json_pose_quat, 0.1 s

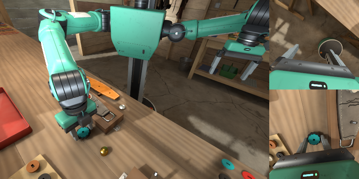R 727 -11 26, -1 0 -100, -93 38 1, 49. L 414 474 216, 0 0 -100, 0 -100 0, 110. Base. Camera 938 207 430, -78 -16 -60, -27 96 8
{"right": {"position": [0.727, -0.011, 0.026], "rotation": [0.006, 0.557, -0.830, -0.001], "gripper": 0.049}, "left": {"position": [0.414, 0.474, 0.216], "rotation": [0.001, 1.000, 0.000, -0.001], "gripper": 0.110}, "base": [0.000, 0.000, 0.000]}

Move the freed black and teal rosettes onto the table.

{"right": {"position": [0.726, -0.011, 0.015], "rotation": [0.004, 0.557, -0.830, -0.001], "gripper": 0.044}, "left": {"rotation": [0.000, 1.000, 0.000, -0.001]}}
